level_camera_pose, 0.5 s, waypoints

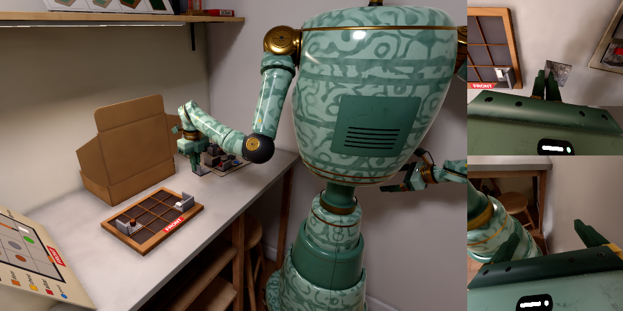R 590 533 857, -55 53 65, 62 -27 74, 110. L -147 483 873, 1 100 0, 74 0 67, 5. Base. Camera 1411, 0 45 89, 100 1 0
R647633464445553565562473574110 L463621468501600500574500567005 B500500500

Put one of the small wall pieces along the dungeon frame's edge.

L446620456500600499599500515000
